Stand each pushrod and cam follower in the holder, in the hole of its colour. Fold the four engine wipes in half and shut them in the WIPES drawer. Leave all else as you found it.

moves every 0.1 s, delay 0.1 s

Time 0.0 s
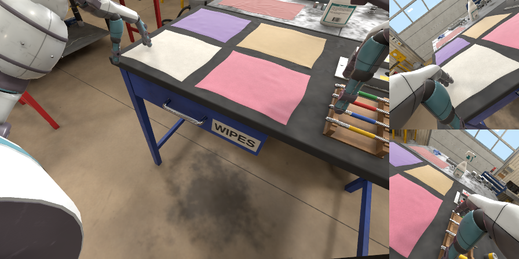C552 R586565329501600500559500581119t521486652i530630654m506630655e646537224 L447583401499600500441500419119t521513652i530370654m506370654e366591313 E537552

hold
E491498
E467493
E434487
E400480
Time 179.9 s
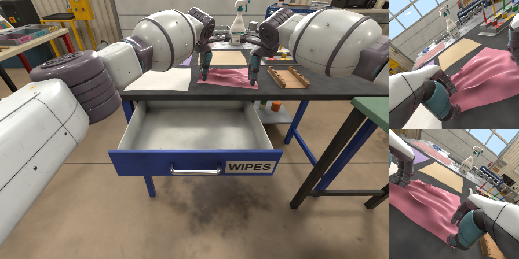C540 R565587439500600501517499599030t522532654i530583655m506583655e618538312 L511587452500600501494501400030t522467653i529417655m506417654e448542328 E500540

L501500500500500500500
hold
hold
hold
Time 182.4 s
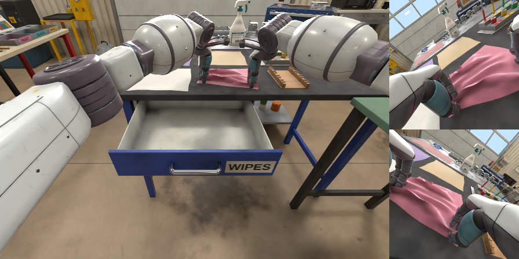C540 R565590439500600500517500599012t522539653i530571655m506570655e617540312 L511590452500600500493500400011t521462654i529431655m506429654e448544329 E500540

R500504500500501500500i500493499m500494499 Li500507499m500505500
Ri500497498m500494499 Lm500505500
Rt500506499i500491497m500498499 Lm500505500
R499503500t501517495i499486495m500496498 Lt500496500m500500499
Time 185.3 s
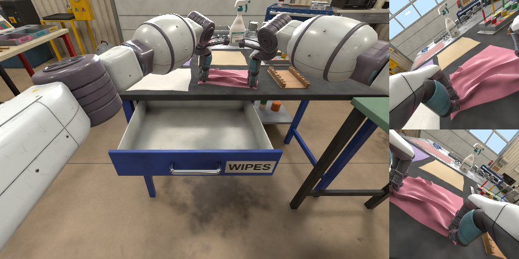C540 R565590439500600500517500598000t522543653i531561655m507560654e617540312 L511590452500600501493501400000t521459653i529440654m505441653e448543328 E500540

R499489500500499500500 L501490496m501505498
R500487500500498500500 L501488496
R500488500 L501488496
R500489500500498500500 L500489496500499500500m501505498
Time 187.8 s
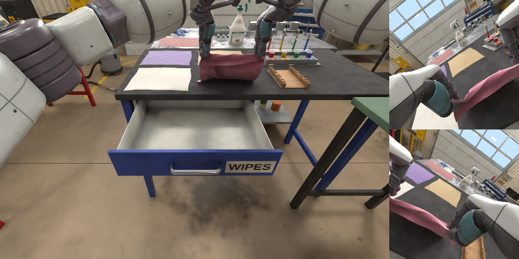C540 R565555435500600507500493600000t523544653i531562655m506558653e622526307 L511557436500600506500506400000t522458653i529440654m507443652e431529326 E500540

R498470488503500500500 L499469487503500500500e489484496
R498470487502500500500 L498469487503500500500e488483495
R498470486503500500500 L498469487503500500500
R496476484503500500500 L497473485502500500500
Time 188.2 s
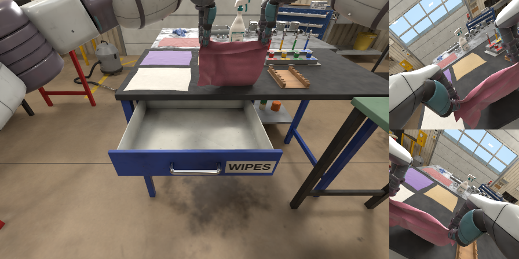C540 R564541430500599511499489599000t523544653i531562655m506558653e626522305 L510543431500599511500511401000t522458653i529440654m507443652e426523325 E500540

R494484481502500500500e510492490 L495480482502500500500
R490494477502500500500e512496490 L491489478502500500500
R488499473502500500500e514501489 L487497473502500500500
R486502470501500500500e514501488 L486502471502500500500
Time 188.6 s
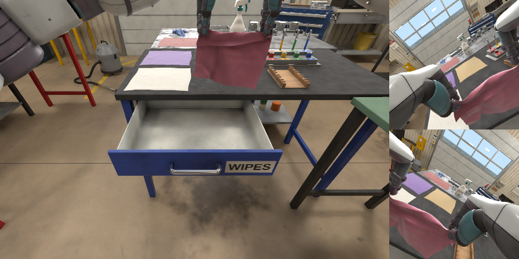C540 R561534422500599516500484599000t523544653i531562655m506558653e630519300 L508534423500599515500515401000t522458653i529440654m507443652e419519323 E500540

R486504470501500500500e513499488 L486504470
R486505470501500500500 L486505469501500500500
R487504471501500500500 L486505470501500500500e473503490
R487505471501500500500 L486505470501500500500e474500489
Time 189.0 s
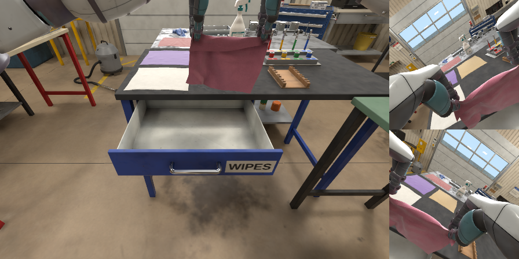C540 R556535409500598519500481598000t523544653i531562655m506558653e636519295 L502535410500598519500519402000t522458653i529440654m507443652e406521319 E500540

R488508471501500500500 L487507470501500500500
R490514473501500500500 L489513471501500500500
R493518475501500500500 L492518474
R495521476501500500500 L494522476500500500500
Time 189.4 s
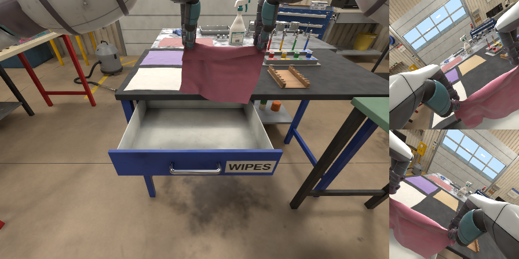C540 R550539396500598522500478598000t523544653i531562655m506558653e641521291 L496538397500597522500522403000t522457653i529440654m507443652e395524314 E500540

R495522476501500500500 L495523476501500500500
R496523476501500500500e511508489 L496523475501500500500e484510492
R495523477e510507489 L495524476501500500500e485509492
R496524479501500500500e508509491 L496524478m500505497e487509493
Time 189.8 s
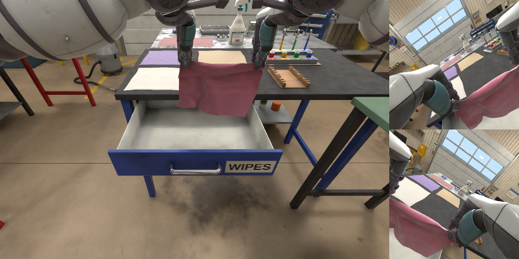C540 R548548385500597525500475597000t523544653i531562655m506558653e646526287 L494548386500597524500524403000t522458653i529440654m507443652e388529310 E500540

R497525483e507510493 L497526482500500501500
R498524490 L498525489
R499523496 L499523495500500500500
R500520499 L500520499
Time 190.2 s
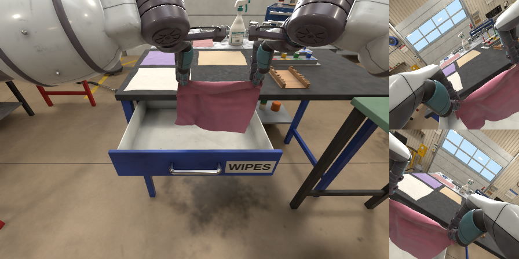C540 R547559378500597526500474597000t523544653i531562655m506558653e649530284 L493559378499597526500526403000t522457653i529440654m507443652e383534308 E500540

R500515500 L500516500
R500509500 L500510500
R500505500 L500506500
R500503500
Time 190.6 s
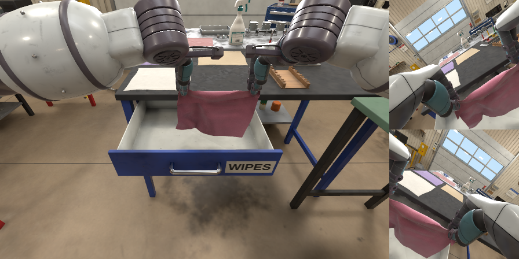C540 R547566378500597526500474597000t523544653i531562655m506558653e649533283 L493566378500597526500526403000t522457653i529440654m507443652e382539308 E500540

hold
L500500500
hold
hold
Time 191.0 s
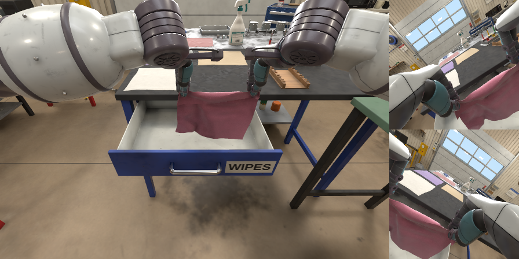C540 R547566378500597526500474597000t523544653i531562655m506558653e649534283 L493566378500597526500526403000t522457653i529440654m507443652e382539308 E500540

R500500500501500500500
hold
hold
hold
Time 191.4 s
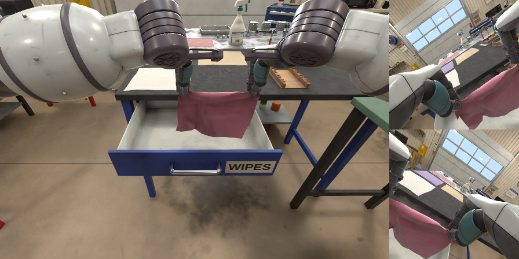C540 R547566378500596526500474596000t523544653i531562655m506558653e649534283 L493566378500597526500526403000t522457653i529440654m507443652e382539308 E500540

hold
hold
hold
hold
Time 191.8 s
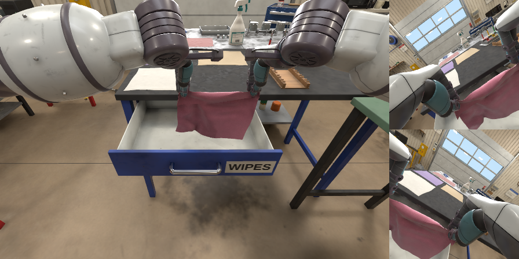C540 R547566378500596526500474596000t523544653i531562655m506558653e649534283 L493566378500597526500526403000t522457653i529440654m507443652e382539308 E500540

hold
hold
hold
hold
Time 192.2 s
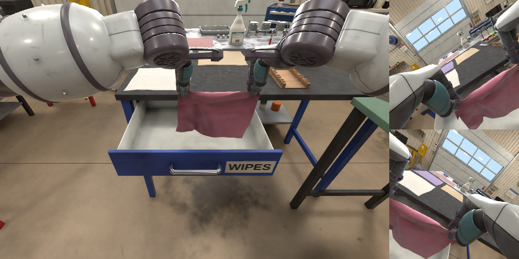C540 R547566378500596526500474596000t523544653i531562655m506558653e649534283 L493566378500597526500526403000t522457653i529440654m507443652e382539308 E500540

hold
hold
hold
hold
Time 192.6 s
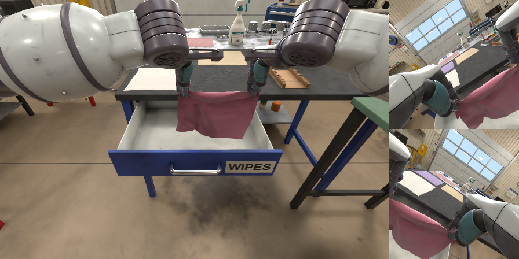C540 R547566378500596526500474596000t523544653i531562655m506558653e649534283 L493566378500597526500526403000t522457653i529440654m507443652e382539308 E500540

hold
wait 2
R499501499 L500502499
R499504497 L500505499
R499507495 L500510498
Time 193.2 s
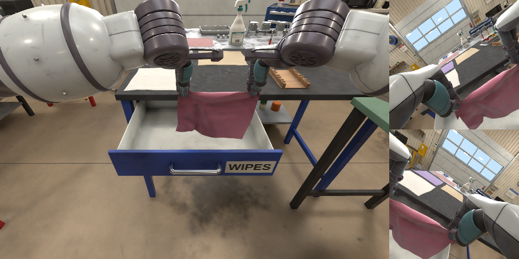C540 R547567378500596526500474596000t523544653i531562655m506558653e649534283 L493567378500597526500526403000t522457653i529440654m507443652e382539308 E500540

R498510494e502501498 L500515497
R498512496 L500518496e499507499
R498513499501499500500 L500520495e497507498
R499513505 L501520495e497509498
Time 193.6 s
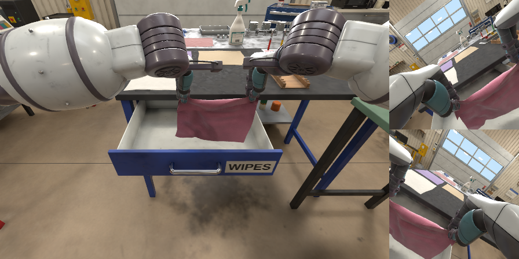C540 R546570376500596527500473596000t523544653i531562655m506558653e650535283 L493572377500597526500526403000t522457653i529440654m507443652e382542307 E500540

R500512510502500501500 L501521496e497511498
R500513512503500501500 L500520500e499511499
R500513512503500500500 L500518505501500500500e499510499
R500512513503500500500 L500516510503500500500e501509500
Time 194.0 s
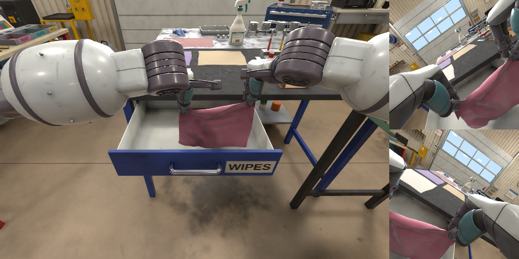C540 R546576379499596529499471596000t523544653i531562655m506558653e650538283 L493581375500597526500526403000t522457653i529440654m507443652e381546307 E500540

R500512513503500500500 L500515514503500500500e501509500
R500514512503500500500 L500515515503500499500e502510500
R500512512503500500500 L501514515503500499500e502509500
R500513512503500500500 L500515515503500500500e501509500
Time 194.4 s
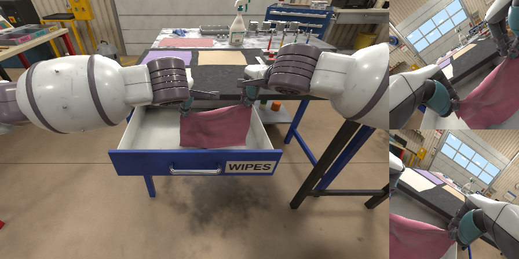C540 R546581385500594533499467594000t523544653i531562655m506558653e648541285 L493588381500596530500530404000t522457653i529440654m507443652e382550307 E500540

R500514511503500500500 L500515515504500500500e502510500
R500515510503500500500 L500517514504500500500e502511500
R501514511504500500500 L500517513504500500500e502510500
R501515511504500500500 L501517512504500500500
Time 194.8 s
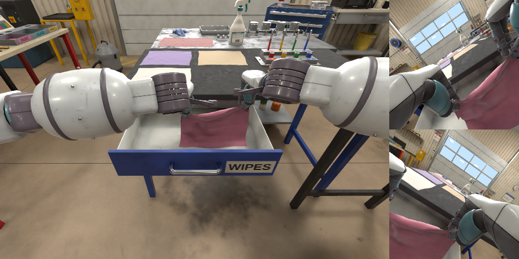C540 R546588391500593537499463593000t523544653i531562655m506558653e647546287 L493596388500594535500535406000t522457653i529440654m507443652e383555307 E500540

R500514511503500500500 L501517512504500500500
R500514511503500500500 L500517513503500499500
R500514511504500500500 L499517513503500499500
R500514510504500500500 L499516513504500500500
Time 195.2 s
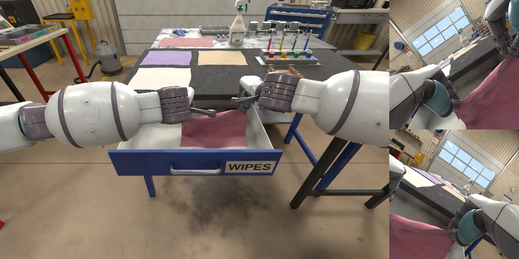C540 R546594395500591541499459591000t523544653i531562655m506558653e646549288 L493602393500592538500538408000t522457653i529440654m507443652e384559307 E500540

R500514510503501500500e496508503 L500517513504500500500e504508501
R500514511503500500500e495507504 L501518513504500500500
R500514511503500500500e496508503 L501516512504500500500
R501513509503500500500e497509502 L500514510503500500500
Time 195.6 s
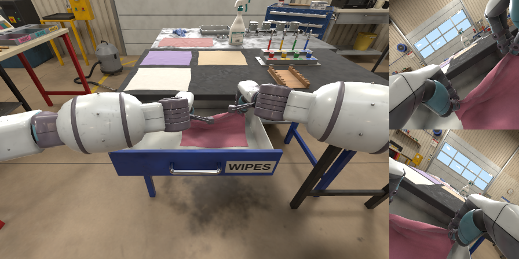C540 R545600400500589545499455589000t523544653i531562655m506558653e644553289 L493610399499590543500543410000t522457653i529440654m507443652e386563307 E500540

R500509507503500501500e498507501 L500511508502500499500
R500506504 L500508505502500499500
R500503502501500500500 L500504503
R500502501
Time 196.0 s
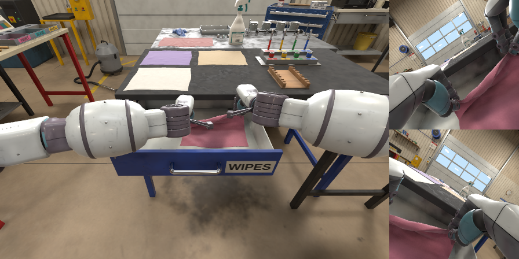C540 R545604403499587548500452587000t523544653i531562655m506558653e643555290 L493615403500589546500546411000t522457653i529440654m507443652e388567307 E500540

hold
hold
hold
hold
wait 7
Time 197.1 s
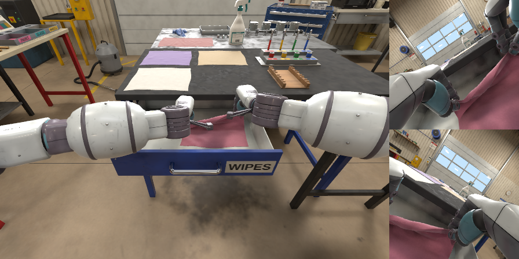C540 R545604404499587549500451587000t523544653i531562655m506558653e643556290 L493615403500588547500547412000t522457653i529440654m507443652e388567307 E500540

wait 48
R501501498499500500500 L500499499499500500500
R501501496497500500500 L500498497497500501500
R501502493493500500500 L500496494494500501500
R501504490490500500500 L500494492491500500500
R501505487488500500500 L500493490488500500500
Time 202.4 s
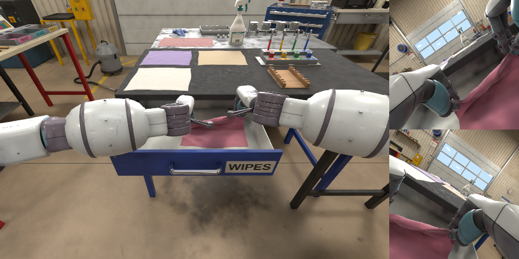C540 R546605402499590544499456590000t523544653i531562655m506558653e643555289 L493614402499590543500543410000t522457653i529440654m507443652e388565308 E500540

R501506485487500500500 L500493488487500500500
R501506485486500500500e500487502 L501493488486500500500e501484504
R502507485486500499500 L500494488486500500500e503484505
R501507487486500499500 L500496488486500500500e503488504
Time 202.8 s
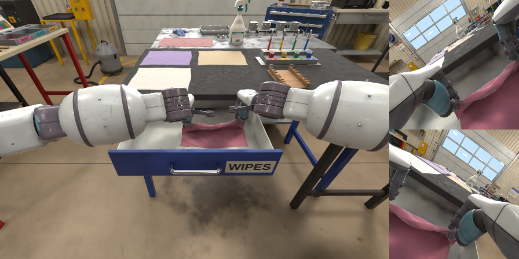C540 R547609394500597524499476597000t523544653i531562655m506558653e643549290 L493612396500597523500523403000t522457653i529440654m507443652e388559309 E500540

R500510487485500500500 L500499489486500500500e504491504
R500510488485500500500 L500501490486500500500
R500511489486500500500 L500501490487500500500
R500510491488500500500 L500500492489500501500
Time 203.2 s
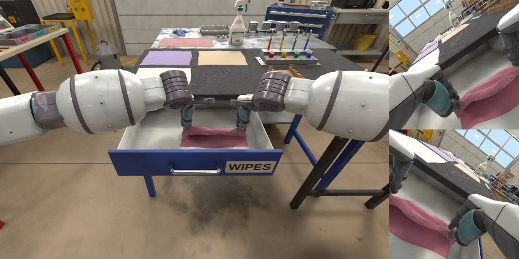C540 R547613388500600503499497600000t523544653i531562655m506558653e642548292 L493612390500600503500503400000t522457653i529440654m507443652e389556311 E500540

R500507492491500500500 L500500494491500501500
R500504495494500500500 L500500495493500500500
R500503497496500500500 L500500497496500500500
hold
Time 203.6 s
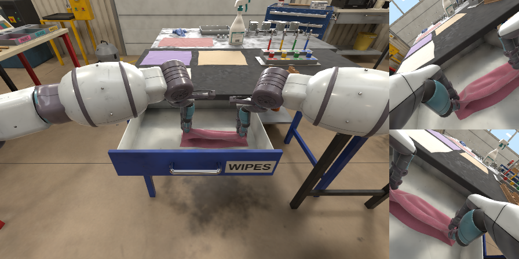C540 R547616384500600492499508600000t523544653i531562655m506558653e641547293 L493612387500600491500491400000t522457653i529440654m507444652e390555311 E500540

hold
hold
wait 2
R500501500499500500500 L500502500499500500500
R500502500 L500503500
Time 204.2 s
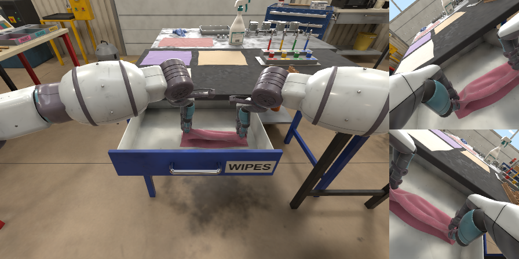C540 R547616384500600490500510600000t523544653i531562655m506558653e640547293 L493612386500599490500490401000t522457653i529440654m507444652e391555312 E500540

R500504499 L500506500499500500500
R500506499499500500500 L500508499499500500500
R499507499498500500500 L501510499498500500500
R499507499498500500500 L501511500e502502501
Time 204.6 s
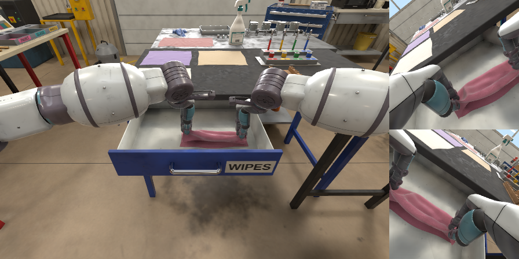C540 R547618383500599488499512599000t523544653i531562655m506558653e640549294 L493615386500599488500488401000t522457653i529440654m507444652e391557312 E500540

R499508499e499500501 L501512501499500500500
R500508499499500500500 L501511503499500500500
R500506501 L500510505
R500507503 L500510506
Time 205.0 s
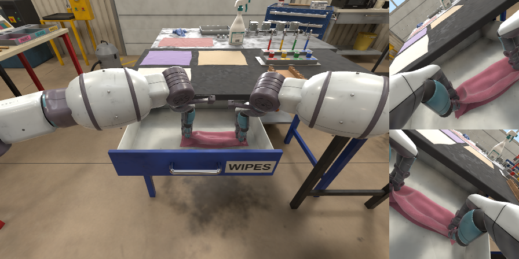C540 R547621383500599486500514599000t523544653i531562655m506558653e639549294 L494619387500599486500486401000t522457653i529440654m507443652e392558312 E500540

R500505506 L500508508501500499500
R501503506502501500500 L500507509502500499500
R501502506 L499505508502500500500
R501502504502500500500 L500503506502500500500
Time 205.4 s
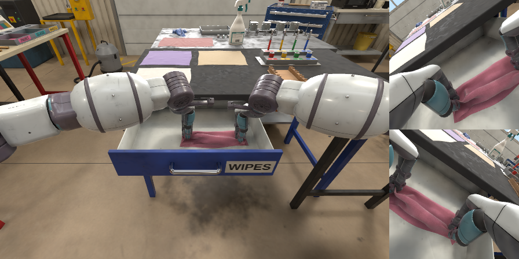C540 R547623385500599488500512599000t523544653i531562655m506558653e639550295 L494623390500599487500487401000t522457653i529440654m507443652e394560312 E500540

R501501503 L500502505
R501501502 L500502503501500500500
hold
hold
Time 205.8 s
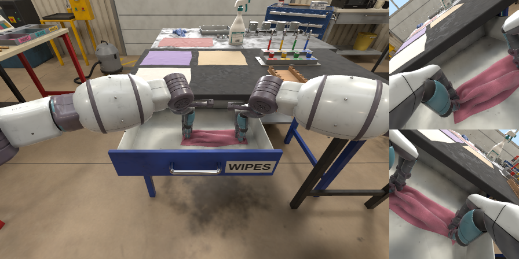C540 R547624387500599489500511599000t523544653i531562655m506558653e638551295 L494624392500599489500489401000t522457653i529440654m507443652e394561312 E500540

hold
Rt502526490i498482492m500496497 Lt503473490i500515493m500502498
Rt500512496i499497498m500508500 Lt501487495i501498500m499490501
Rt499495500i499514501m500516501 Lt500504499i500484501m499480502
Rt499488500i500514499m500520501 Lt498512501i499481501m500476503
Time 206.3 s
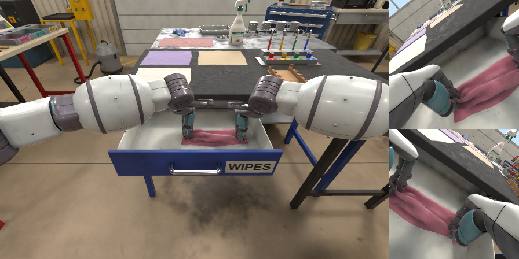C540 R547624387500599489500511599000t522545653i529564655m506560653e638551295 L494624392500599489500489401000t523455653i533438655m506441652e394561312 E500540

Rt499484501i500520499m500517500 Lt499517502i498479499m500481502
Rt500490501i500513500m500512501 Lt499511501i499488499
Ri500507500 Lt500503500i499495499m500497500
Rm500502501
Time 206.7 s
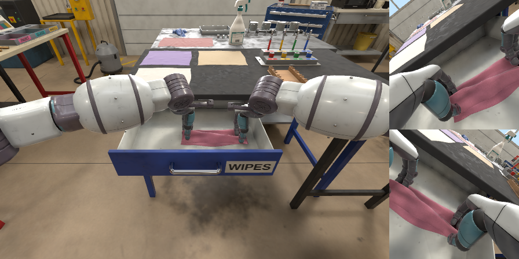C540 R547624387500599489500511599029t521532653i530583654m506581654e638551295 L494624392500599489500489401031t521468653i530417654m506417655e394561312 E500540

Rt500501500i500499500
hold
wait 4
R500498500 L500498500
R500496500 L500495500
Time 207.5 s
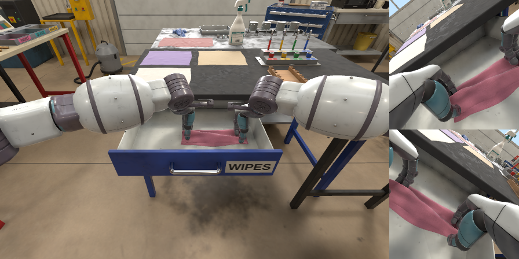C540 R547624387500599489500511599030t521533653i530583655m506583655e638551295 L494624392500599489500489401031t521468653i530416654m506417655e394561312 E500540

R500490500 L500490500
R500484500501500500500 L500484500501500500500e498490501
R500478499502500500500e504489497 L500478500502500500500e497487501
R500474499504500500500e505487496 L499474499503499500500e496487500
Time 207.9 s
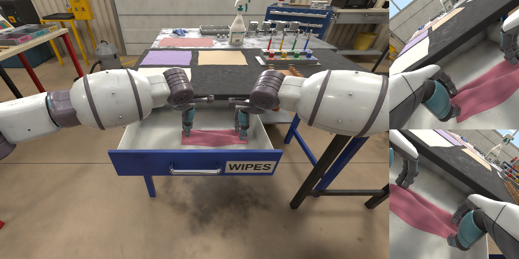C540 R547619386500599490500510599030t521533653i530583655m506583655e639549294 L494618392500600490500490400031t521468653i530416654m506417655e393558312 E500540

R500474499504500500500 L500474499504499500500
R500479499503500500500 L500478499504500500500
R501485500503500501500 L500486500
R500491500 L500491500501500501500
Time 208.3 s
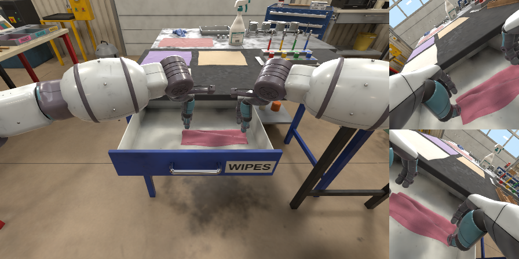C540 R547608387500600496500504600030t521533653i530583655m506583655e641545293 L493608392500600496501496400031t521468653i530416654m506417655e392554313 E500540

R500495500 L500495500
hold
L500500500
hold
hold
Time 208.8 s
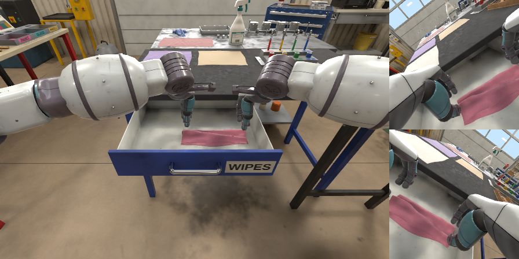C540 R547606386499600497500503600030t521533653i530583655m506583655e642544292 L494606392499600496501496400031t521468653i530416654m506417655e392553312 E500540

R500502501 L500502500
R500505501501500499500 L501505500501500499500
R500511502 L501511500
R499515504502500500500 L501515499502500500500
R500518505502500500500e499506501 L502519498e500507499
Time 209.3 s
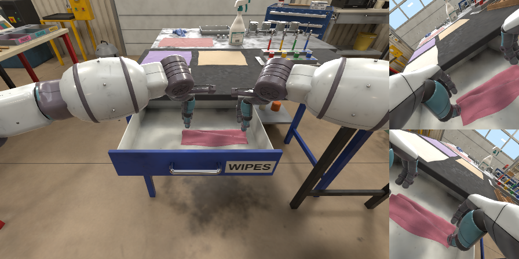C540 R547609387500600497500503600030t521533653i530583655m506583655e641546293 L494609392500600497501497400031t521468653i530416654m506417655e392554312 E500540

R500520504502500499500e498506501 L503521498502501500500e498509498
R500522503502500499500e498509501 L502521499e499511498
R500522502502500500500e499510500 L501522498502500499500e500510498
R500518501 L501519498e500509498
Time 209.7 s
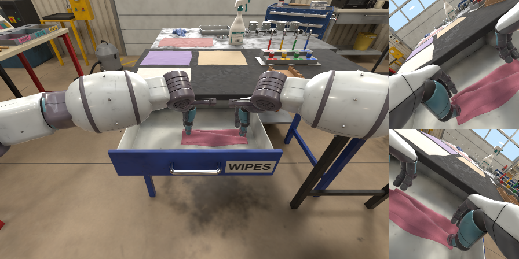C540 R547617389501600500500500600030t521533653i530583655m506583655e640549293 L495617391500600500500500400031t521468653i530416654m506417655e392558312 E500540

R500514499 L500514498
R500510499 L499509499
R501506500 L500506500
R500502500 L500503500
